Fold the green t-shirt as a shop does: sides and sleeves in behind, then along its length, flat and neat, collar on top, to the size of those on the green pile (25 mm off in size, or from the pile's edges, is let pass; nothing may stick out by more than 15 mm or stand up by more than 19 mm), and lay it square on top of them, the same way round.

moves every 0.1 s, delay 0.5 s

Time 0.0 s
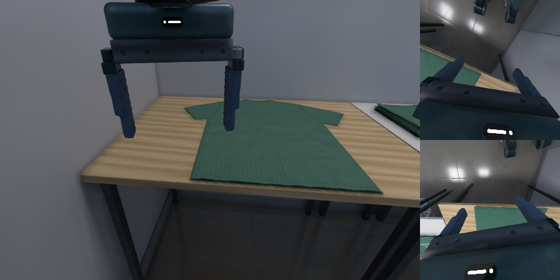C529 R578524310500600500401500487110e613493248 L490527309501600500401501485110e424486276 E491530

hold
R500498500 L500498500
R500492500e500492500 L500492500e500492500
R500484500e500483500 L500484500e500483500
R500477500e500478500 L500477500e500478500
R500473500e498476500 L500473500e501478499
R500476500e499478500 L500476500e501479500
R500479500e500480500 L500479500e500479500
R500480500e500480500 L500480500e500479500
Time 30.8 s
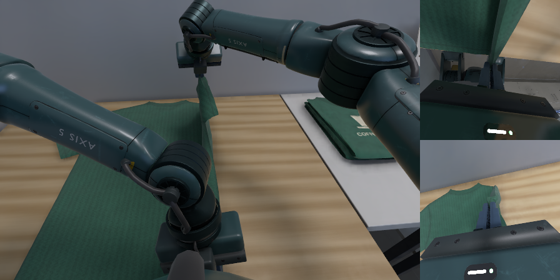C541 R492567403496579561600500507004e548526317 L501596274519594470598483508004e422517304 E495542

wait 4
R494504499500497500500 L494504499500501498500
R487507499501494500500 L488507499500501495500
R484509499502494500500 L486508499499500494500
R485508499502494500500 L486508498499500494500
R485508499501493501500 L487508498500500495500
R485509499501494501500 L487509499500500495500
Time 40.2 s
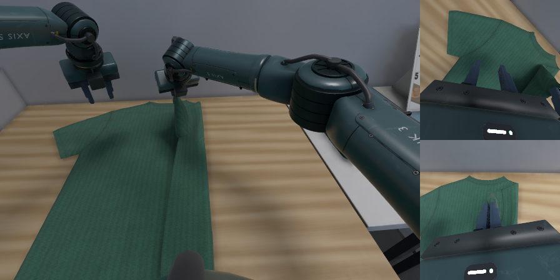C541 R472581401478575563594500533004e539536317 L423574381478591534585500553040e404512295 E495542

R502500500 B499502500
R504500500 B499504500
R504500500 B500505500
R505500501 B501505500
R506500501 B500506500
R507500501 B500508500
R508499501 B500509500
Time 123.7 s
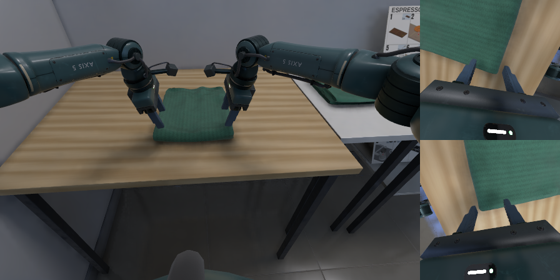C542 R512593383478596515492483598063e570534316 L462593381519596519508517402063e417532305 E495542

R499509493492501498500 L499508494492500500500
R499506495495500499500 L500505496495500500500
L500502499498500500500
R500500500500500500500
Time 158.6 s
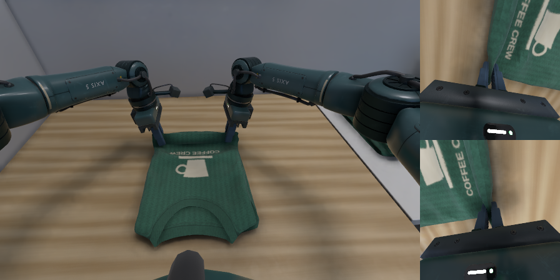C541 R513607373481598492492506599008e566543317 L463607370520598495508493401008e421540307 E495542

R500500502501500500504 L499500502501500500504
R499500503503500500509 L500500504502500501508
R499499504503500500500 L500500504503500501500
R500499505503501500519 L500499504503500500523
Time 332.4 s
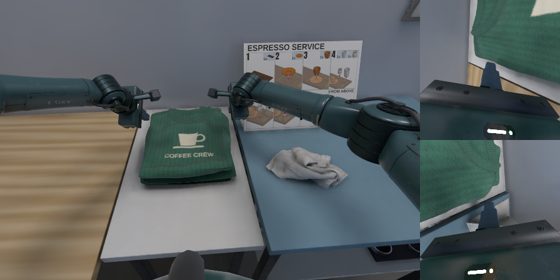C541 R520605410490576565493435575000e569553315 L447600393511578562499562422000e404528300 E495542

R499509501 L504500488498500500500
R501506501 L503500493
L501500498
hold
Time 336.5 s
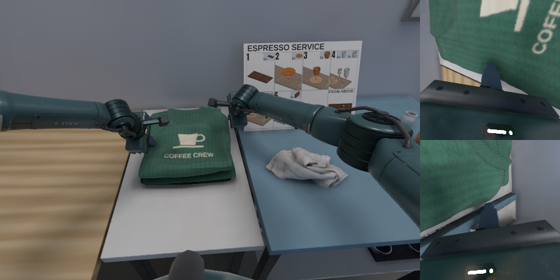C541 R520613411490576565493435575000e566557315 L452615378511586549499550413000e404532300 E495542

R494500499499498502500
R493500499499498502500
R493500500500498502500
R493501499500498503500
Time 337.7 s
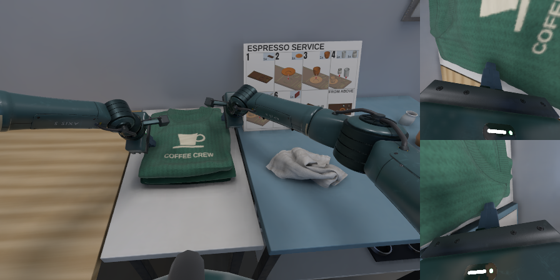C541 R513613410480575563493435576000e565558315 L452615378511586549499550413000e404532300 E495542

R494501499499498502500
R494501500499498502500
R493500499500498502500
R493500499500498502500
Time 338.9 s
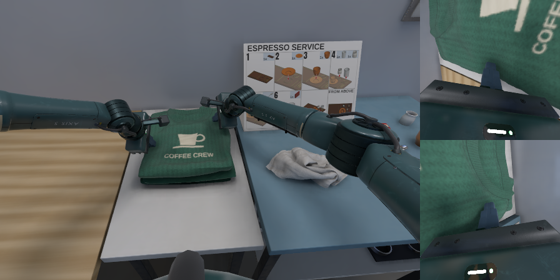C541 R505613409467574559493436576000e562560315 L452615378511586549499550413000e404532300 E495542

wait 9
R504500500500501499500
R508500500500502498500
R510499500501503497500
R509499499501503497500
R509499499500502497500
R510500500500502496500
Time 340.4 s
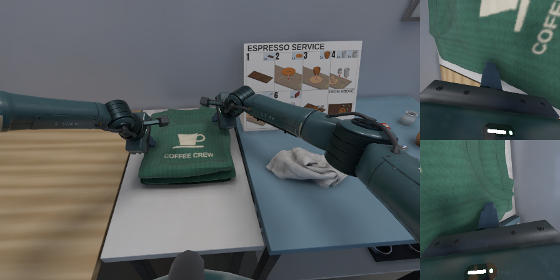C541 R504613409467574559493436576000e562560315 L452616378511586549499550413000e404532300 E495542

R510500500500503496500
R509499499500503497500
R509499499501503497500
R510499500501503497500
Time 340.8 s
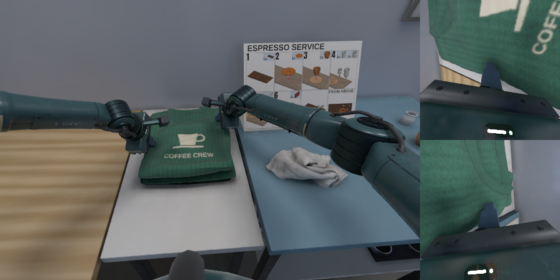C541 R508613409472574561493435576000e565559315 L452616378511586549499550413000e404532300 E495542

R510499500500503497500
R509499500500502497500
R509499500500502497500
R509499500500503497500
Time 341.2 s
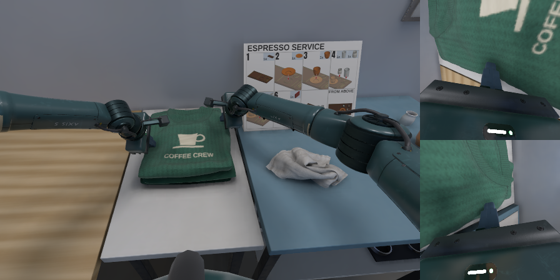C541 R512613409478576562493436576000e567558315 L452616378511586549499550413000e404532300 E495542

R506500499
hold
hold
hold
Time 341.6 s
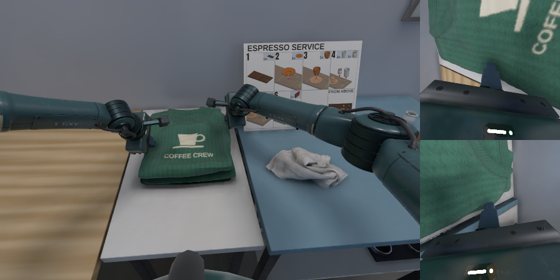C541 R517612408485576563493436576000e569556315 L452616378511586549499550413000e404532300 E495542

R500502501
R500504502499500499500
R501505502498500499500
R501505502
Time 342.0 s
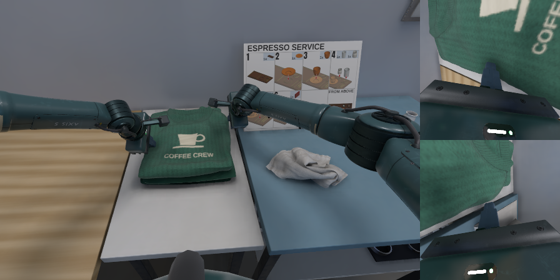C541 R519612408488577563493436576000e569556314 L452616378511586549499550413000e404532300 E495542

R501505502498500500500
R501506502
R501505502498500500500
R500505501
R498503501499499500500
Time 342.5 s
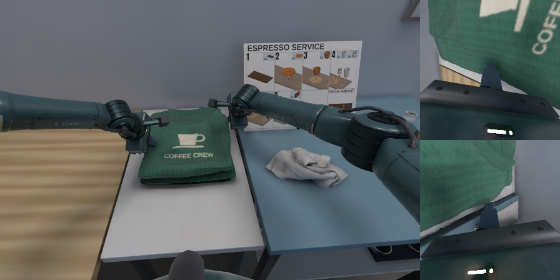C541 R520613409489578562492437577000e568556315 L452616378511586549499550413000e405532300 E495542

R496501500499498501500
R495499500500498502500
R495500500500499503500
R495500500500499503500
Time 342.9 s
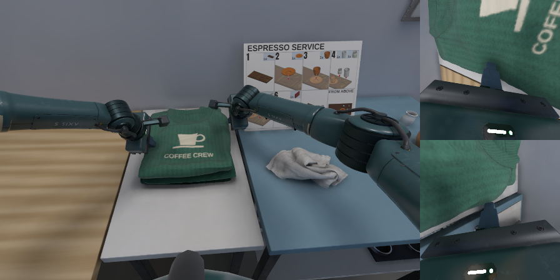C541 R520616410489579560493439579000e565557315 L452616378511586549499550413000e404532300 E495542

R495500499500498502500
R495500499500498502500
R495500499499498502500
R495499499499498502500
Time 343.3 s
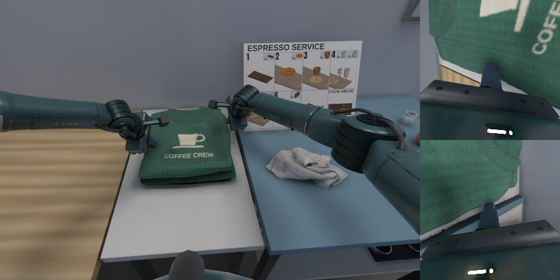C541 R519616410486580559492440579000e564558315 L452616378511586549499550413000e404532300 E495542

R494497499500498503500
R494496500
R495497500500499502500
R495497499499498502500
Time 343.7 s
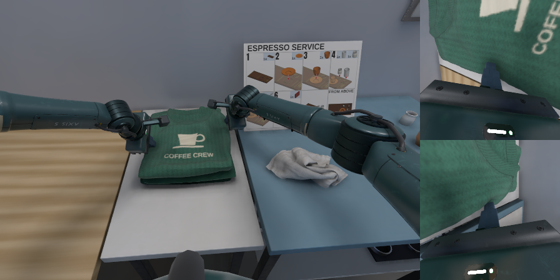C541 R516616410482579559492439579000e564558315 L452616378511586549499550413000e404532300 E495542

R495497499499498503500
R495496500500498503500
R495497500
R495499499500499501500
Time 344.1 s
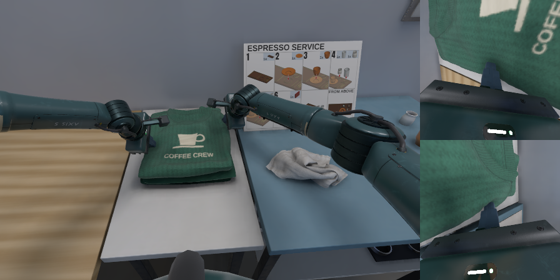C541 R514615409478579558492439579000e564558315 L452616378511586549499550413000e404532300 E495542

R494499499500499502500
R494500499
R495500499499499501500
R495500500499499501500
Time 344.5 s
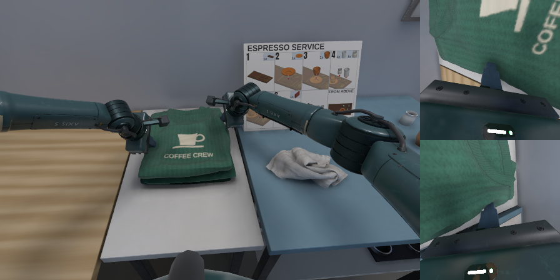C541 R512614409473578557492440579000e564558315 L452616378511586549499550413000e404532300 E495542

R495500500500499501500
R495500499500499501500
R495499499500499501500
R495499500500499502500
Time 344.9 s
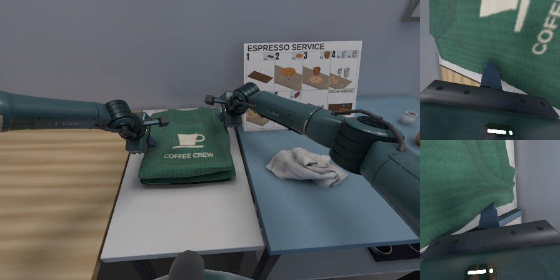C541 R509613409471577556493439579000e564559315 L452616378511586549499550413000e404532300 E495542

R495500500500499502500
R495500500500499501500
R495499499500499501500
hold
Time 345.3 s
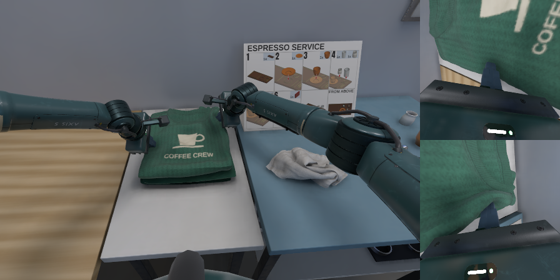C541 R507613409469577555492440579000e562559315 L452616378511586549499550413000e404532300 E495542

R499500500
hold
hold
hold
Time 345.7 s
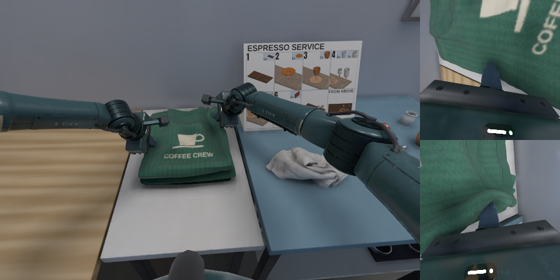C541 R505613409466576555492440579000e561559315 L452616378511586549499550413000e404532300 E495542

hold
R503500500500500499500
R507500500500501498500
R509500501500502498500
R509501501500502498500
R509501501500502498500
R509500501500502498500
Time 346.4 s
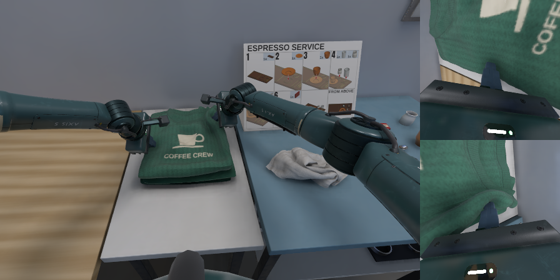C541 R505613408466576555492440579000e561559315 L452616378511586549499550413000e404532300 E495542

R508500501500502497500
R508500500500502497500
R509501500501502497500
R510501500501502497500
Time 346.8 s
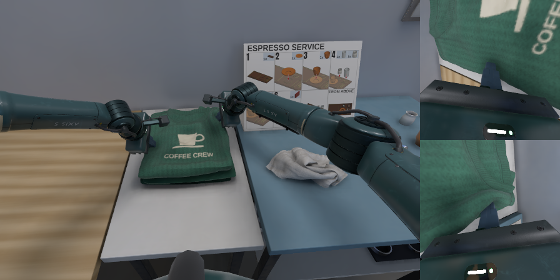C541 R508613409469577555492440579000e563559315 L452616378511586549499550413000e404532300 E495542

R509501500500502497500
R508501500500503496500
R508501500501503496500
R509501500501503497500
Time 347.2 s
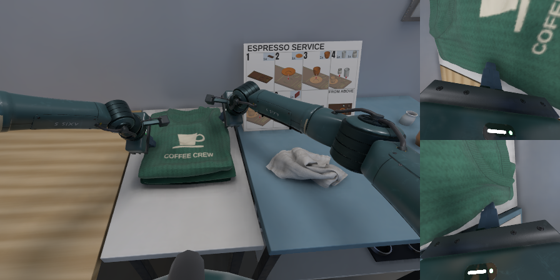C541 R511613409474578556492440580000e564558315 L452616378511586549499550413000e405532300 E495542

R509501499500503497500
R509502499500503496500
R505501500
hold
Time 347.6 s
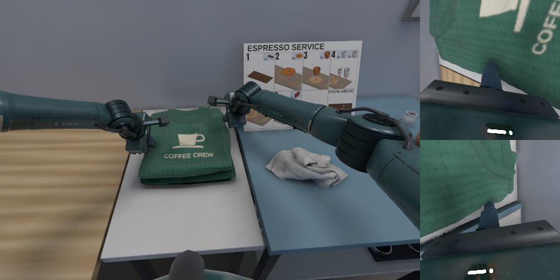C541 R515614409480579558492440580000e566557315 L452616378511586549499550413000e404532300 E495542

hold
R500500500
hold
R500500498
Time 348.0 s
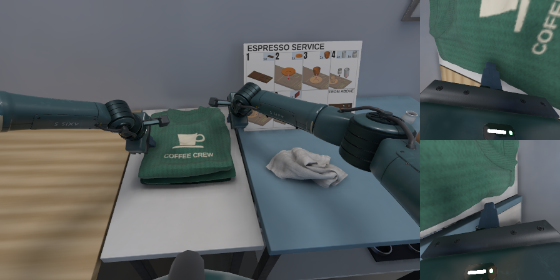C541 R519614408487580559492440580000e567557315 L452616378511586549499550413000e404532300 E495542

R500500495
R501500494499500500500
R501500494
R501500494499499500500
R500500494499499500500
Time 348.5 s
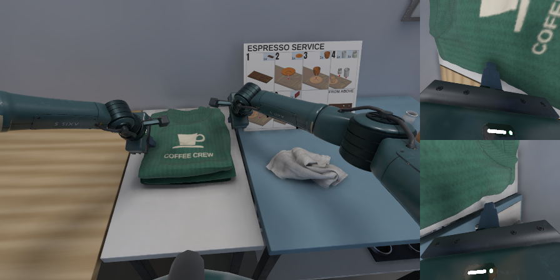C541 R520614408487580559492440580000e567556315 L452616378511586549499550413000e404532300 E495542

R500500494499500501500
R500500494499500501500
R501500495499500500500
R500500494499500500500
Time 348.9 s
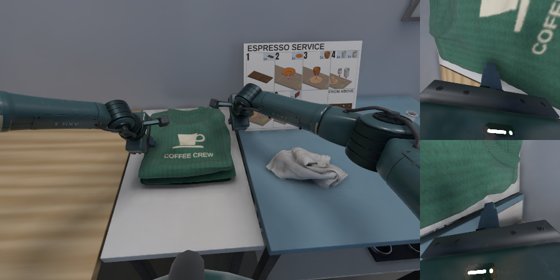C541 R520614406487580558492441580000e570556314 L452616378511586549499550413000e404532300 E495542

R501500494499500500500
R501500494
R501500495499500500500
R500500495
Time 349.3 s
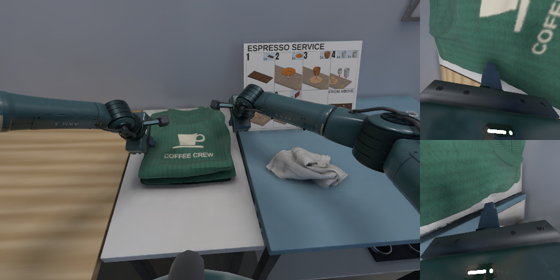C541 R520614403486581557492442581000e573556314 L452616378511586549499550413000e404532300 E495542

R500500494499500500500
R500500494
R501500494499499501500
R501500494
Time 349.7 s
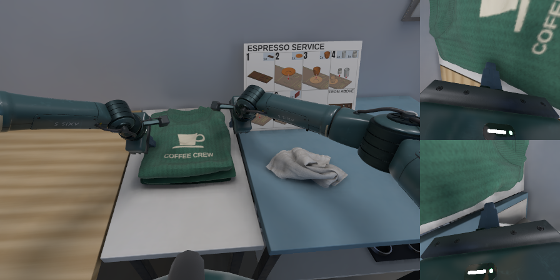C541 R520614400486582556492443582000e575556313 L452616378511586549499550413000e404532300 E495542

R500500495499500500500
R500500495
R500500494499500500500
R501500494
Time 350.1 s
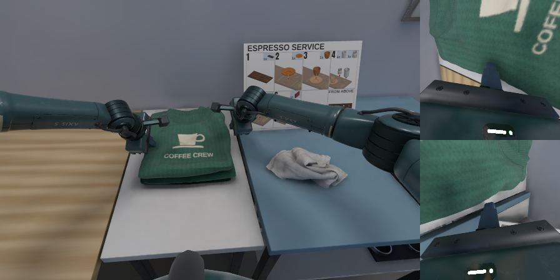C541 R520614398486582555492444582000e577556313 L452616378511586549499550413000e404532300 E495542

R501500494499500500500
R501500495498500500500
R500500495
R500499494499499501500
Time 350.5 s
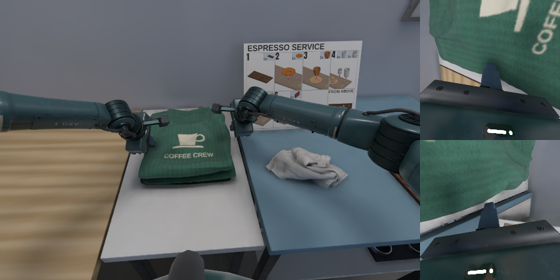C541 R521614395485583554492445583000e579556312 L452616378511586549499550413000e405532300 E495542

R500500494
R498500496
R496500498500499501500
R494500499499499502500
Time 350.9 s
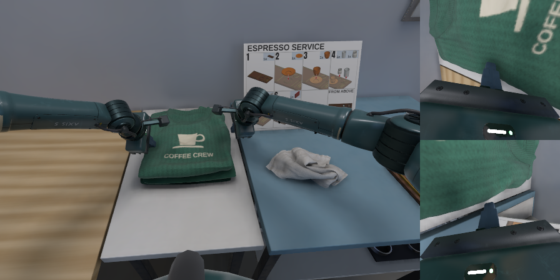C541 R521614393485584552492446584000e580556312 L452616378511586549499550413000e404532300 E495542

R494500499499499502500
R494500500500499502500
R494500500500499502500
R494500499500499502500
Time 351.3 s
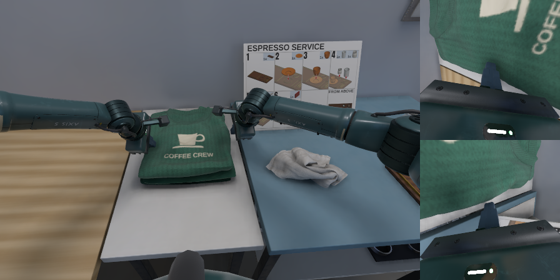C541 R520613391483584552492447584000e582556311 L452616378511586549499550413000e405532300 E495542

R494499499500499502500
R494499499500498502500
R494500499500498502500
R494501499500499502500
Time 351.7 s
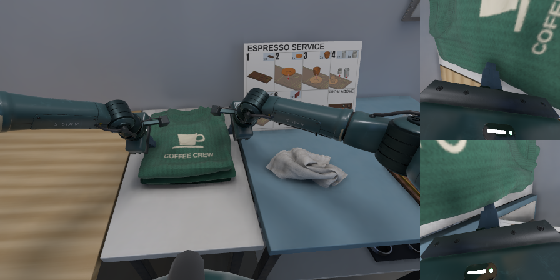C541 R517613390480584551492447584000e581556311 L452616378511586549499550413000e404532300 E495542

R494500499499499502500
R494500499499499502500
R494500499500499502500
R494500499500499502500
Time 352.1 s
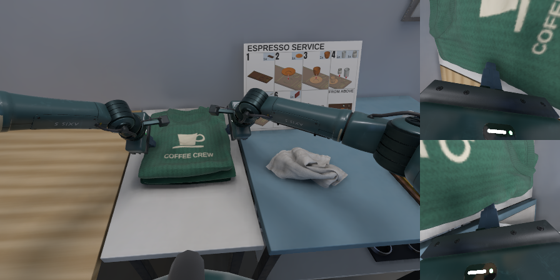C541 R515613390477583550492447584000e581556311 L452616378511586549499550413000e404532300 E495542

R494500499500498502500
R494500499500498502500
R494500499500499502500
R493500499500499502500
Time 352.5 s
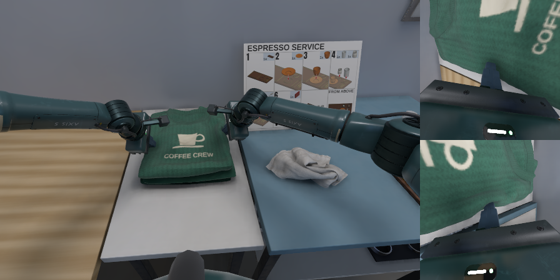C541 R512613390473583549492447584000e580557311 L452616378511586549499550413000e404532300 E495542

R494500500499499502500
R496500500
hold
hold
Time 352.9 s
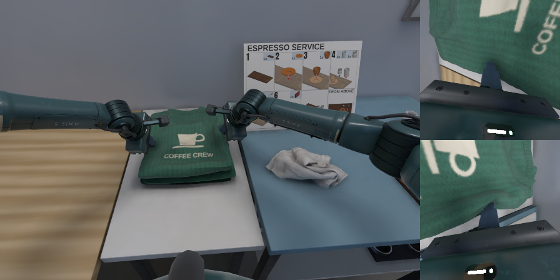C541 R510613389470582549492447584000e580558311 L452616378511586549499550413000e404532300 E495542

hold
hold
hold
hold
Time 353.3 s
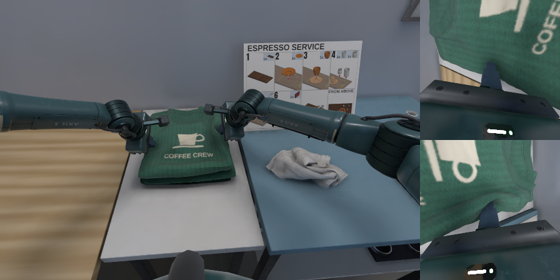C541 R508613389468582548492447585000e579558311 L452616378511586549499550413000e404532300 E495542

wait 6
R504500501501500499500
R508499501501501498500
R510499501500502498500
R510500501500502497500
R509500501500501497500
R509499501500501498500
R510500501501502498500
R510500501501502497500
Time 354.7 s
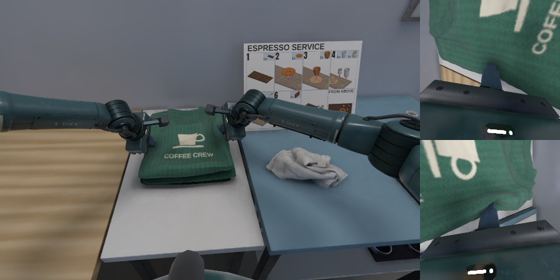C541 R510613389469582549492447584000e580558311 L452616378511586549499550413000e404532300 E495542

R510500501500501497500
R510499501500501497500
R509499501500502497500
R508500501
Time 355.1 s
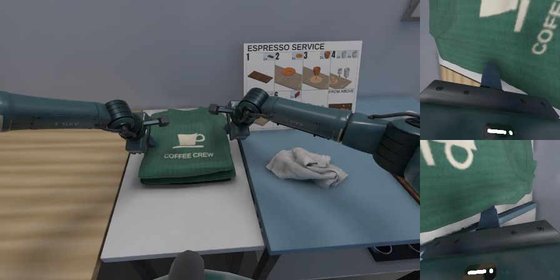C541 R514613390473583549492447584000e581557311 L452616378511586549499550413000e405532300 E495542

R506500501500501499500
hold
hold
hold
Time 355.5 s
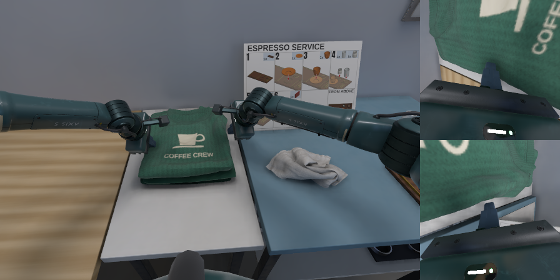C541 R518612390478583551491447584000e583556310 L452616378511586549499550413000e404532300 E495542

hold
R500500502501500500500
R500501504
R500502505502500499500
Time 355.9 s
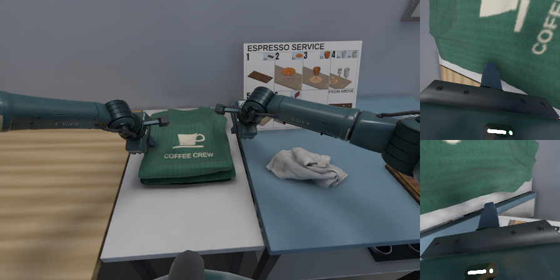C541 R521612390481584551492447584000e584556310 L452616378511586549499550413000e404532300 E495542

R499502506
R500501506502501500500
R500501506502501500500
R500501506502500500500
R500501506502500500500
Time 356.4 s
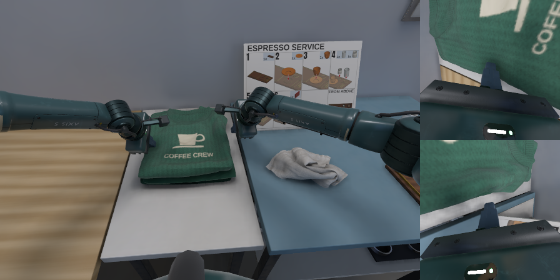C541 R521613391481583552492446584000e583556310 L452616378511586549499550413000e404532300 E495542

R500501506502501499500
R500501506502501499500
R500501506502500500500
R500502505502500500500
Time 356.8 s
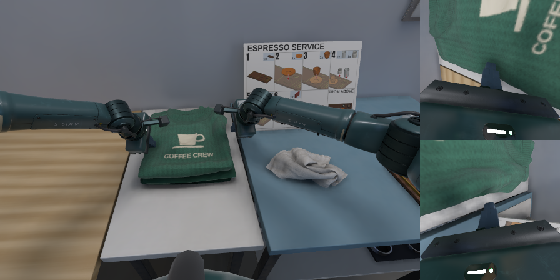C541 R521613394482582555492443582000e582556311 L452616378511586549499550413000e404532300 E495542

R500502505502500500500
R500501506502501500500
R500501506502501500500
R500501506502500499500
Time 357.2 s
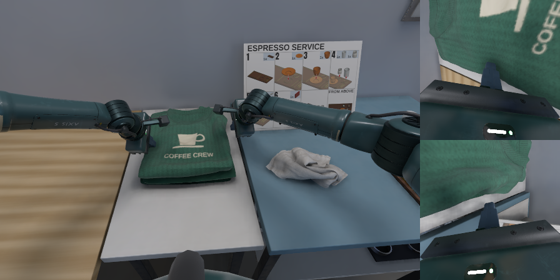C541 R521614397483580557492441580000e580557311 L452616378511586549499550413000e405532300 E495542

R500501506502500499500
R500501506502500500500
R500502505502500500500
R500501506502501500500
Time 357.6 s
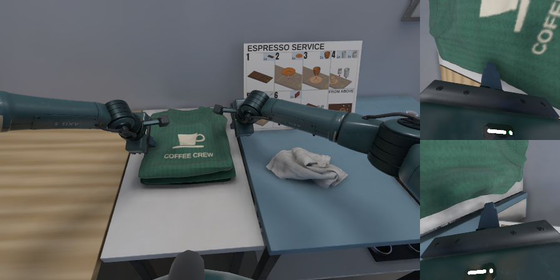C541 R521614399483579560493439579000e579557312 L452616378511586549499550413000e404532300 E495542

R500501506502501499500
R500501506502500499500
R500502506502500500500
R500501506502501500500
